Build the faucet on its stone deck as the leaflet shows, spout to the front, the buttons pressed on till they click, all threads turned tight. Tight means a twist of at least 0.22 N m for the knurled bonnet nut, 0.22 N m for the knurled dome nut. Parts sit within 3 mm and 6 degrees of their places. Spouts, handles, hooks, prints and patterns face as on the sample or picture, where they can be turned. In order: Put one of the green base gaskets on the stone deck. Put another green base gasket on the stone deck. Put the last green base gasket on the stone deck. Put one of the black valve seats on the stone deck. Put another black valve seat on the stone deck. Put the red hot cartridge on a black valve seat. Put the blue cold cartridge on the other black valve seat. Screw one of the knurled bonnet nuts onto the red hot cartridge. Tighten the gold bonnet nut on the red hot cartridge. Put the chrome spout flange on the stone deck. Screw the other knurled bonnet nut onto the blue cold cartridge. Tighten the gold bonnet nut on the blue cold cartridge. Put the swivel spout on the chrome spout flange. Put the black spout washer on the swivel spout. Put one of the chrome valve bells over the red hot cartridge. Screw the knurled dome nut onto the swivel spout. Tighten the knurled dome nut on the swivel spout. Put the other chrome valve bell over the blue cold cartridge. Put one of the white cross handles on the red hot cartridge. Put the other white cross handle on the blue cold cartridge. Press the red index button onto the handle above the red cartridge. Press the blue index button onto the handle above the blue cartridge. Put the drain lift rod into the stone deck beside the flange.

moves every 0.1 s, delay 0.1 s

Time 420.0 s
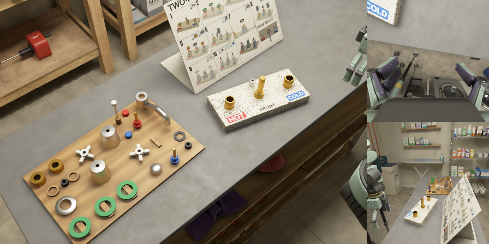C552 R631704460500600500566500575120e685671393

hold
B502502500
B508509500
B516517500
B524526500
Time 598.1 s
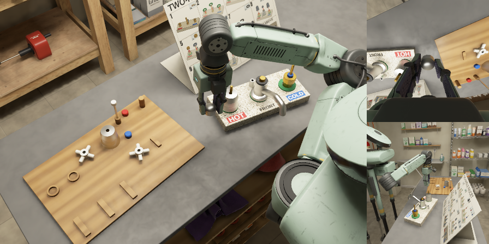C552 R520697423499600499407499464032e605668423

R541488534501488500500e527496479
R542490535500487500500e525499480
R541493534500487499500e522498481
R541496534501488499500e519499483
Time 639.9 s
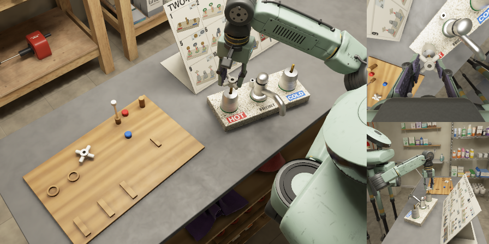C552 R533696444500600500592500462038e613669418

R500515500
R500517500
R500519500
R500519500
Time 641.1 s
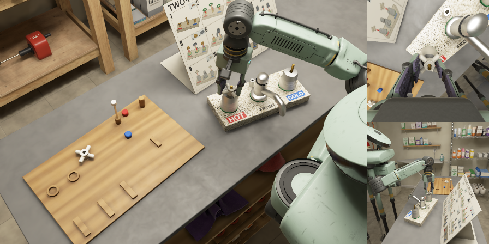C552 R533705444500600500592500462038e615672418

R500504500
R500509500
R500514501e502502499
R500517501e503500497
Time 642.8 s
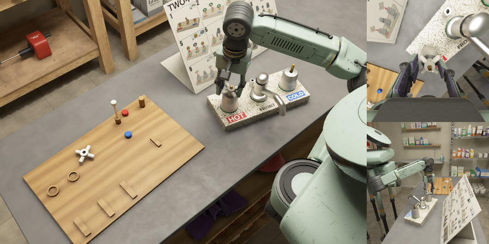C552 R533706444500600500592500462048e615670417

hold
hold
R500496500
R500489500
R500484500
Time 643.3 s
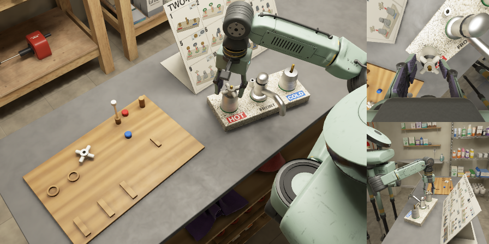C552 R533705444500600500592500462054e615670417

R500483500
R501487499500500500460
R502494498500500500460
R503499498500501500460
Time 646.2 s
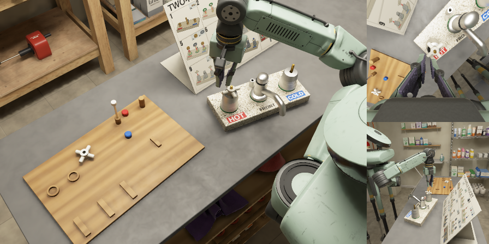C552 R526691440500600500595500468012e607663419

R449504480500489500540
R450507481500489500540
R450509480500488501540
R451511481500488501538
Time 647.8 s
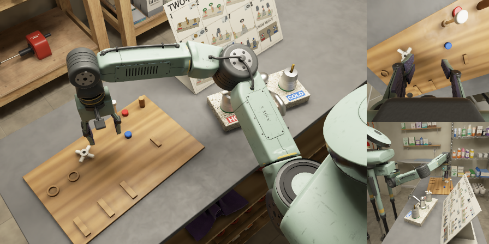C552 R442711407501600500594499534064e529667425

R469517489501493501500
R480513493501496501500
R489508497500498501500
hold
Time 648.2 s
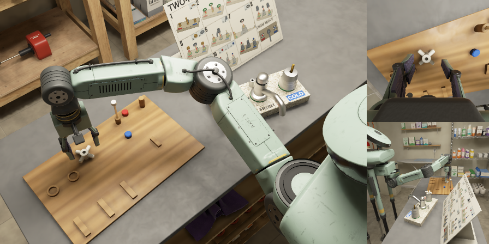C552 R429718402501600500590499544064e516672420

hold
hold
hold
R500507500
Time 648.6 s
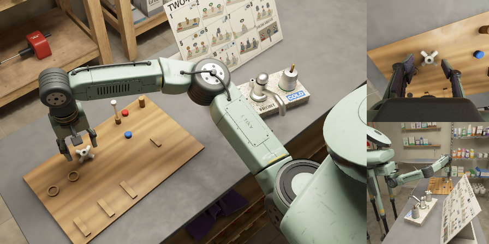C552 R428719402500600500590500545064e515673420

R501514500
R501517500
R500514500500500500466
R500509499
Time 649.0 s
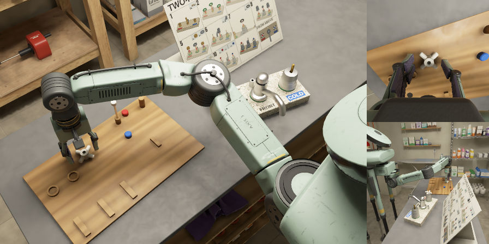C552 R428724402500600500590500544064e515676421

R500504500
hold
hold
hold
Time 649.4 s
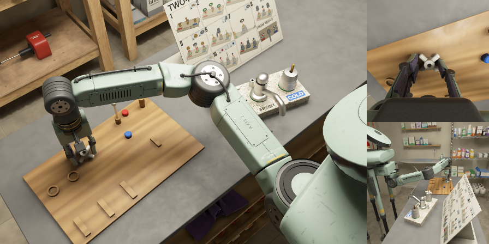C552 R428726402500600500590500545042e515676421

hold
R504491501e505492500
R510482504500501500500e510487502
R524476510500503500500e523486509
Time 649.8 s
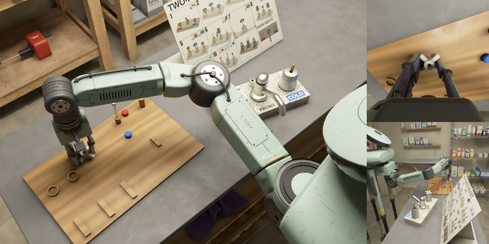C552 R428725402500600500590500545038e516675421

R537476516500506500500e535487515
R545477519500508500500e544486517
R548478520499508499500e546487515
R548481520499508499500e546489512
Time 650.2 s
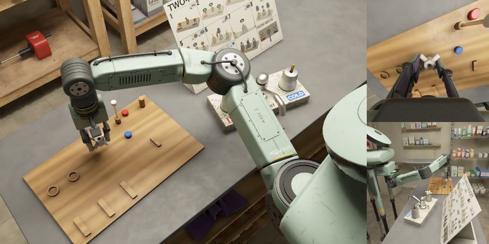C552 R442715408499600501593501538038e530669427

R550483521500508499500e549490510
R551483521500508499500e550492508
R550484520499508499500e549494505
R550486520499508499500e548496503
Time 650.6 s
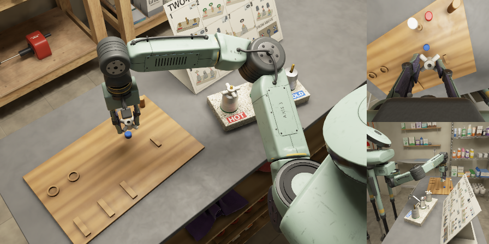C552 R463707416499600500596501527038e551665431

R551486521500508499500e549496500
R550486521500508499500e547497497
R550487521500508499500e547499495
R551488522500508499500e547501493
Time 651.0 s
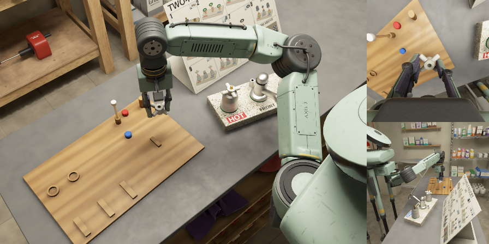C552 R484701425500600500599500515038e572664431

R551489522499508499500e545502491
R551489521499508500500e544503489
R550489521500508500500e542504487
R551490521500508499500e539505486
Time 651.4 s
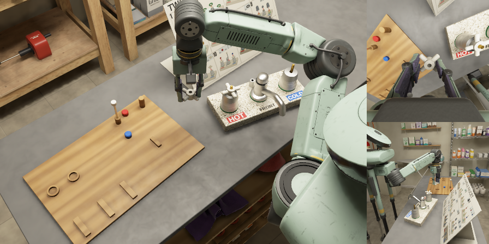C552 R506696434499600500600501503038e591664427

R552491522500508499500e537504484
R550491521500508499500e536499480
R551491522500508499500e535492474
R551492521500508500500e532494474
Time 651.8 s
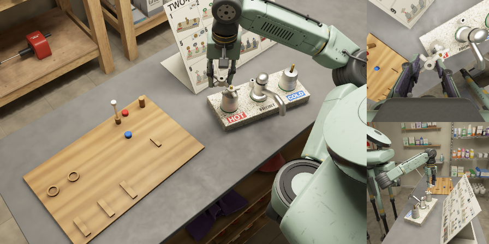C552 R528692443500600500600500492038e608666420

R552493522500508500500e529501478
R552495522500508499500e525500478
R551496521500508499500e522499479
R551497521501508499500e520502481
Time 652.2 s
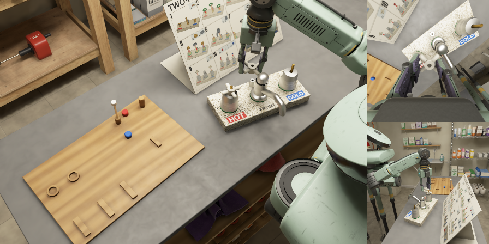C552 R550689452499600499598500480038e621665410

R551500522501508500500e518504483
R550505521500507499500e516502483
R546509519500507499500e514503485
R532513514500505499500e510505490
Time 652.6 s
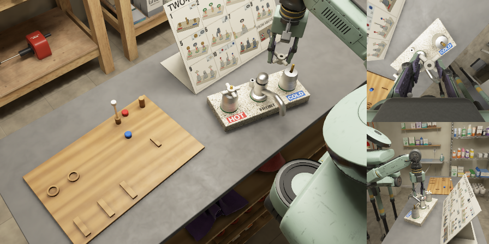C552 R574690462500600500595500468038e630666401

R518515508500503500500e507502492
R507510503
hold
R500500500
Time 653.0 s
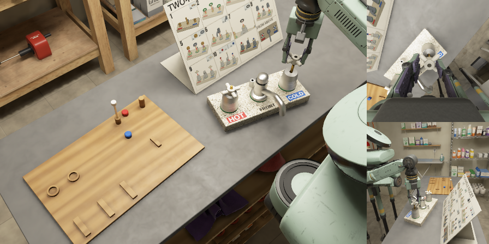C552 R581694465500600500593500464038e632667399

hold
R500501500
R499506500
R499511501
R500516501
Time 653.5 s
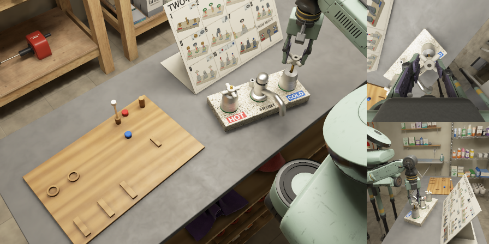C552 R581696465500600500593500464038e633668399

R500517500
R500518500
R500520501e504506498
R500520501
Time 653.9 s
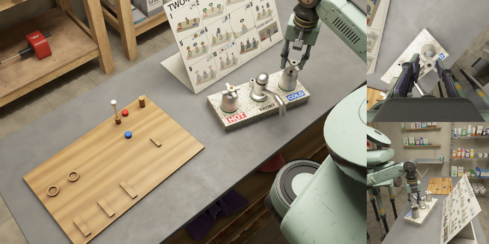C552 R581700465500600500593500464038e634671399

R500518500
R500514500
R500510501500500500500
R500506501
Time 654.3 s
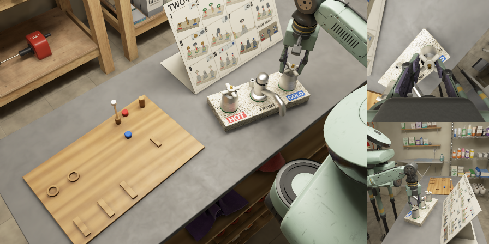C552 R581704465500600500593500464038e635672398

R500502501
R500501501
hold
hold
R500501501500500500515
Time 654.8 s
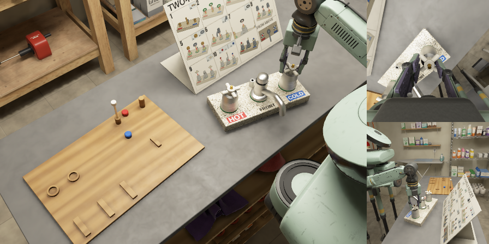C552 R581704465500600500593500464038e635672398

hold
hold
hold
hold
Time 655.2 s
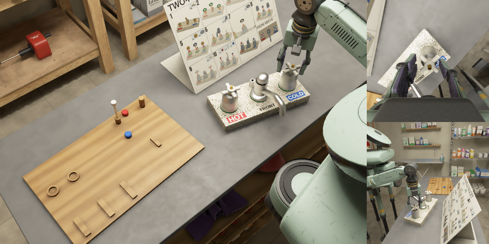C552 R581705465500600500593500464053e635672398

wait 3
R500489500
R499478499
R492469498500501500500
R482466496500503500500
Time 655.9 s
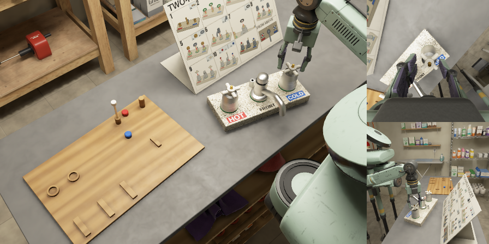C552 R581700465500600500593500464053e634670399

R467472494500505500500e481488516
R454481491500506500485e478494522
R446491490499507500500e475496525
R446497489499507500500e474498525
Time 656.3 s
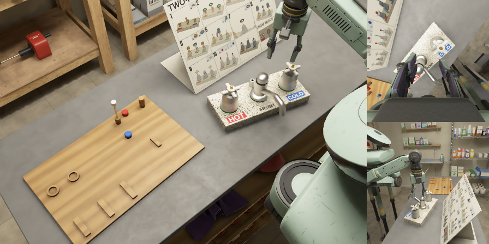C552 R568688463500600501591500458052e626665405

R446501489500507500500e473500525
R446503489500507500500e472501524
R445505489500507500500e469499523
R446507490500507500500e468500521
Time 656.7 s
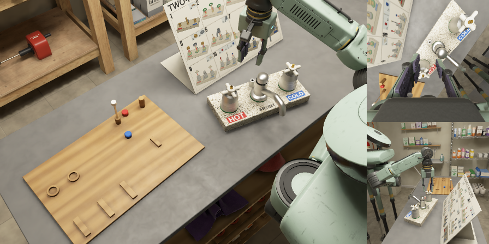C552 R545688458500600500586500449038e614664415

R445508490500507501500
R447509490500507501500
R447510489500507501500
R447511489500507501500
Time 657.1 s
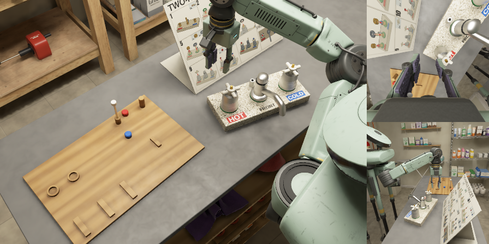C552 R522691454501600500580499440038e600663423

R447513490500507501500e461494510
R447514490501507501500
R447514490501507501500
R449515490500507501500
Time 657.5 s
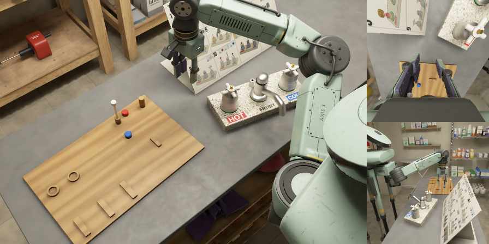C552 R496697449500600500572500431038e578661429

R448518490500507500500
R449519491500507500500e456503503
R449521491501507501500e457504501
R451523491501507501500e459508501
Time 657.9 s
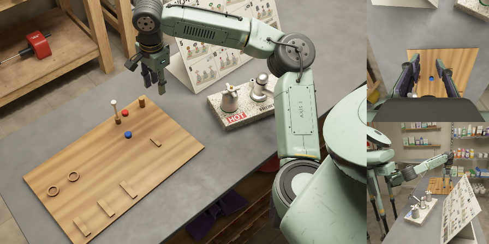C552 R477704445501600499566499425038e563662431

R454528491500507501500e461512501
R461529493500506501500
R473527495501505501500
R486521498501503501500
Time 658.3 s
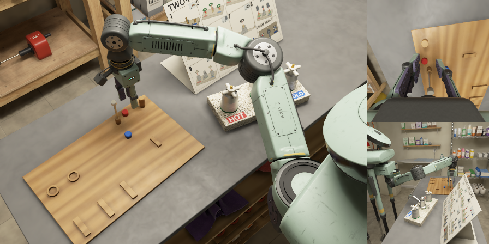C552 R457715441501600499558499418038e546667431

R495513500
hold
hold
hold
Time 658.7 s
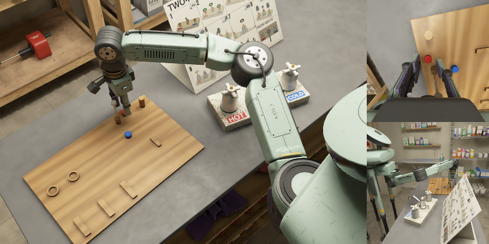C552 R454721440500600500555500417038e543670431

R500505500
R500511500
R500514500
R500512500500500500473
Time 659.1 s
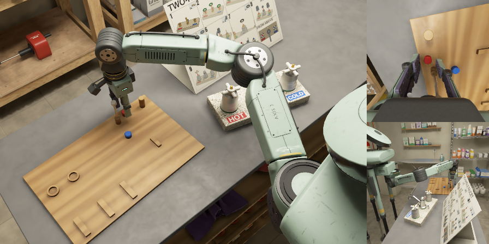C552 R454723440500600500556500417038e543671432

R500508499
hold
R500501500
hold
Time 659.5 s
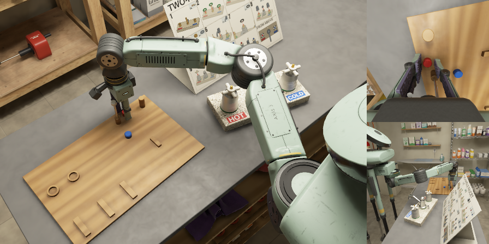C552 R454726440500600500556500417026e543673433

hold
hold
R500491500e500493497
R502480500e501487495
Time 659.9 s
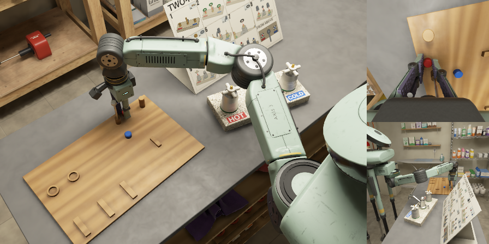C552 R454726440500600500556500417019e543673433

R510468500
R519461501
R530463502
R538467502
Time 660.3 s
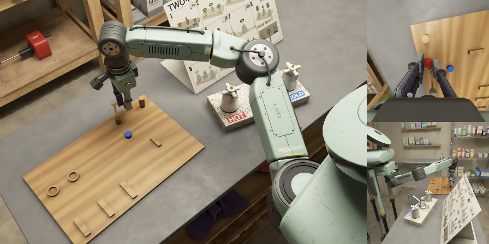C552 R458715440500600500556501417019e547666431

R543473502e539484497
R546476501e541485495
R548480502e543489495
R549483502e543493494
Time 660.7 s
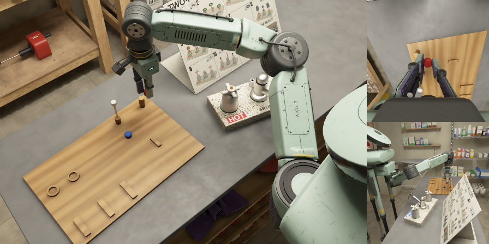C552 R475702441499600501556501417019e563660430

R551485502e545495492
R551487502
R551488502
R552491502e542508492
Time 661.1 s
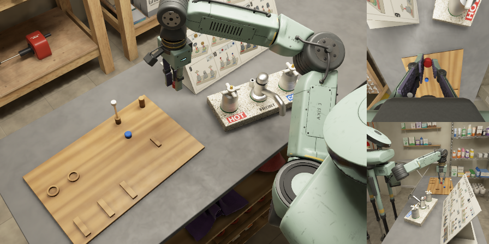C552 R499694442499600501556501417019e588658425

R552493502e541514493
R553496503e540519493
R550499503e539512486
R547503503e537507482
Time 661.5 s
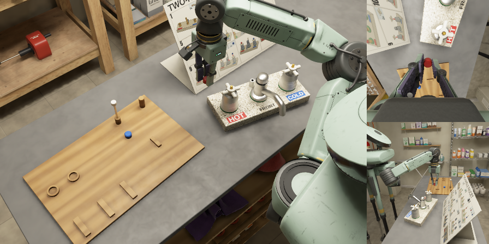C552 R518692443499600501556501417019e601663423

R535507502e528507486
R520510501e517508493
R509509500
R503503500
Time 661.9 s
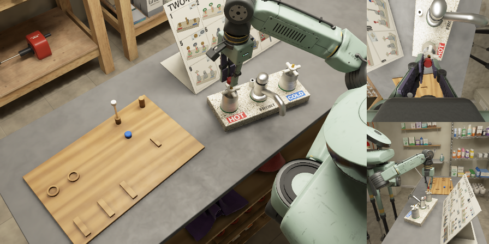C552 R533694443500600500556500417019e613666417

hold
hold
R500506500
R500511500
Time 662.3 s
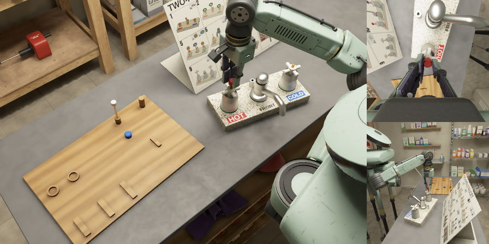C552 R534696443500600500556500417019e614667417

R500514500
R500514500
R500515500
R500514500
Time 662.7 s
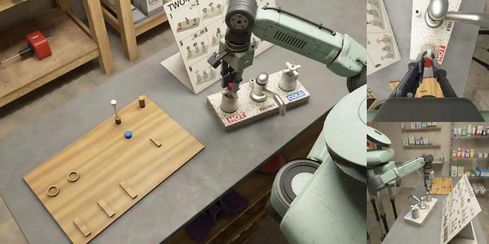C552 R534700443500600501556501417019e615669417

R500514500
hold
R500506501
R500501501
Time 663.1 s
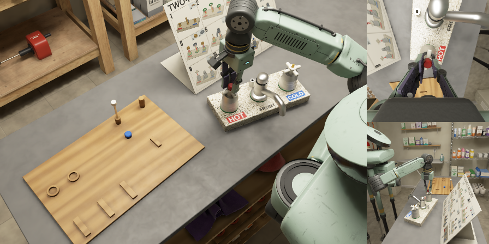C552 R534700443500600501556501417019e615670417

R500499500
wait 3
R500498500
hold
hold
R500498500500500500513
hold
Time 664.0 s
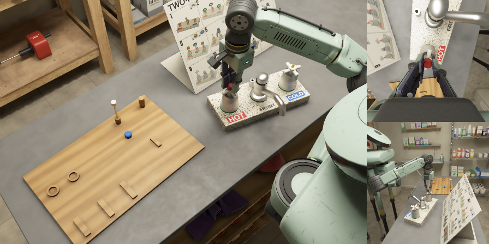C552 R534700443500600500556500417019e615670417

hold
hold
hold
hold
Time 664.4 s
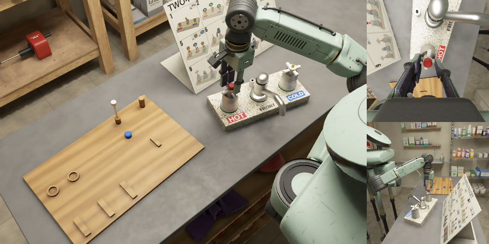C552 R534700443500600500556500417032e615669417

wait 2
R498490500
R493481498
R478479493500499500500e480481504
R462483488500498500500e468485513
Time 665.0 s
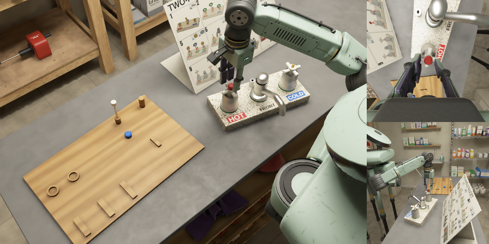C552 R533696443500600500556500417032e613667417

R453495486500497500500e461492518
R449505484500497500506
R449512484500498500500
R449516484500498500500
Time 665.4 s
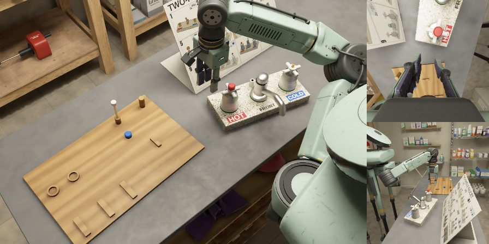C552 R512693436500600500559500419035e593662425

R451519485500498501500
R452521485500498501500
R451522485500497501500e458502509
R452523485500497501500e458502506
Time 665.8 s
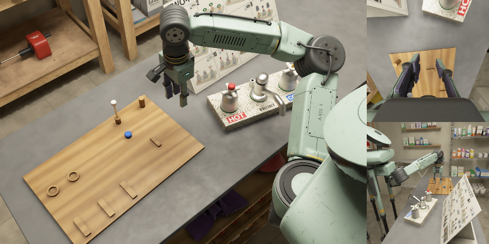C552 R493700431501600500561499421038e580662429

R451525485500498501500e456505505
R453526486500498501500e457508504
R454527486500497501500
R459526487
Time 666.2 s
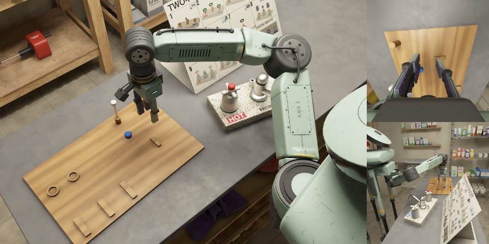C552 R473711424501600499564499423038e561664432

R469522490500499501500
R480517494501499501500
R490510498
hold
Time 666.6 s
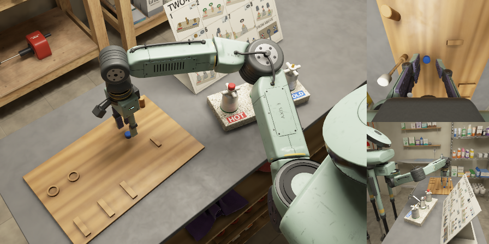C552 R459720420501600500566500425038e547668432

hold
hold
hold
R500505499
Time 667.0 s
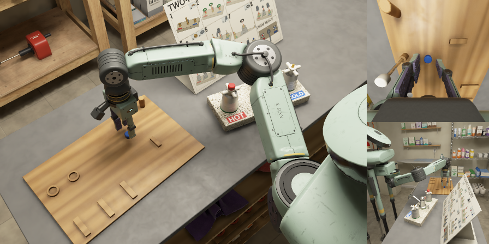C552 R458721420500600500566500425038e547669432

R500511499
R500514500
R500512500500500500473
R500508500
